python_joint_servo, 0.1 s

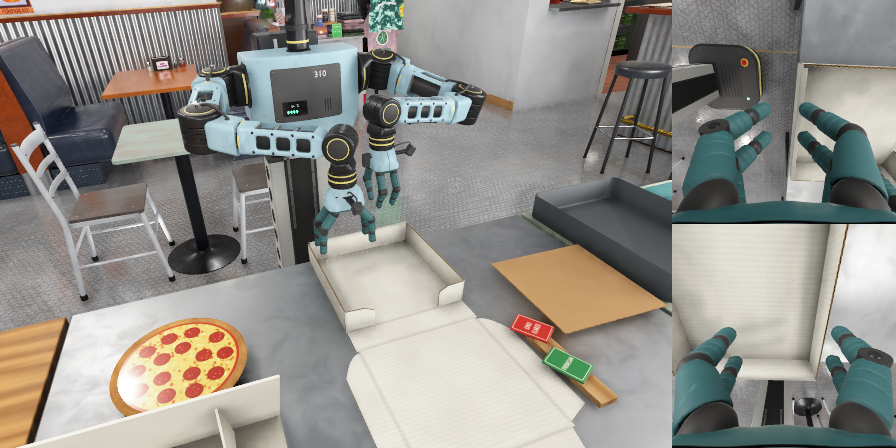R joints 85 18 -91 80 -95 86 -30, 513 -42 110, 1 0 -100, 3 -100 0, 99, tips 18 -58 131, 19 58 131, -19 57 131, -19 -58 131. L joints 70 39 -75 119 -103 99 79, 387 102 127, 1 0 -100, 100 3 1, 28, tips 19 23 132, 19 -21 131, -19 -22 131, -19 24 132. Torso joints 687. Base. Camera 1296 -306 622, -83 26 -50, 32 95 -5
right.servo_j([1.483, 0.322, -1.587, 1.390, -1.657, 1.506, -0.530])
right.gripper.move(0.099)
right.move_thumb(0.018, -0.058, 0.131)
right.move_index(0.019, 0.058, 0.131)
right.move_middle(-0.019, 0.057, 0.131)
right.move_ring(-0.019, -0.058, 0.131)
left.servo_j([1.225, 0.686, -1.306, 2.083, -1.792, 1.731, 1.371])
left.gripper.move(0.028)
left.move_thumb(0.019, 0.023, 0.132)
left.move_index(0.019, -0.021, 0.131)
left.move_middle(-0.019, -0.022, 0.131)
left.move_ring(-0.019, 0.024, 0.132)
torso.move(0.687)
base.move(0.000, 0.000, 0.000)

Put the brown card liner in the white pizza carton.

right.servo_j([1.517, 0.499, -1.563, 1.559, -1.622, 1.554, -0.542])
right.move_index(0.019, 0.057, 0.132)
left.servo_j([1.232, 0.685, -1.299, 2.080, -1.779, 1.742, 1.370])
left.gripper.move(0.027)
left.move_ring(-0.019, 0.023, 0.131)
